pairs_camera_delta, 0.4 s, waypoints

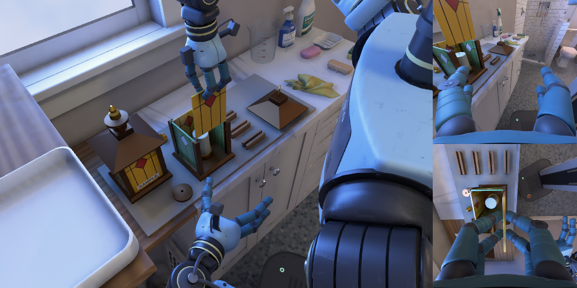R -15 -123 661, 9 65 76, 65 54 -53, 0, tips 18 -8 130, 19 6 130, -19 7 131, -19 -8 131. L 43 116 631, 41 -52 75, 91 27 -31, 112, tips 19 66 131, 19 -66 131, -19 -66 131, -19 66 131. Base. Camera 700, -6 -67 -74

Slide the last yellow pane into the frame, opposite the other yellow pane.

R: position x=+0 y=+59 z=+62 rotation rx=+1.7 ry=+1.1 rz=-1.1 grip=+1 thumb thumb_x=+0 thumb_y=+14 thumb_z=-7 index index_x=+0 index_y=-22 index_z=-12 middle middle_x=+0 middle_y=-24 middle_z=-14 ring ring_x=+0 ring_y=+23 ring_z=-14 | L: position x=+0 y=+0 z=+0 rotation rx=-0.1 ry=+0.0 rz=+0.0 | base forward=+0 left=+0 turn_left=+0.0
